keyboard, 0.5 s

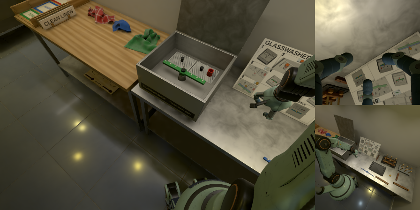R 477 558 343, 28 93 25, 23 -32 92, 54, tips 0 -35 146, 30 18 146, -30 18 147. Base. Head -8 58. Camera 736, 0 85 53, 100 0 0

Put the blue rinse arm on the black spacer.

> d61 f37 s95 k6 e10 j2
